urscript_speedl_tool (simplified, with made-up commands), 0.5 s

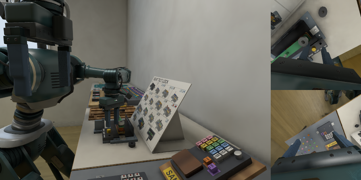R -158 34 304, 0 100 0, 9 0 100, 110. L -100 254 717, 0 100 0, -60 0 -80, 39. Base. Camera 332, 0 15 99, 100 -1 0

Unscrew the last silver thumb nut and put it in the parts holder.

right: speedl(in_tool([0.000, 0.000, 0.000, 0.00, 0.00, 0.00]), a=5)
right: rq_move(0)
left: speedl(in_tool([0.061, -0.016, 0.000, 0.00, 0.00, 0.00]), a=5)
left: rq_move(163)
set_base([0.000, 0.000, 0.000])
